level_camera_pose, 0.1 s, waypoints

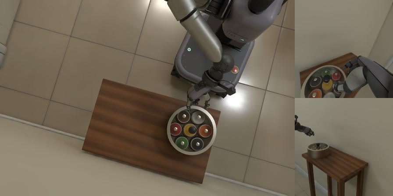R 184 1183 92, 15 76 -63, -98 1 -22, 28, tips 12 12 104, 13 67 105, 6 37 62, -8 34 55. Base. Camera 1388, 0 99 11, 100 0 0
R546796273515576437402501478028t500500500i500500500m500500500r500500500 B500500500

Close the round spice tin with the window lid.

done
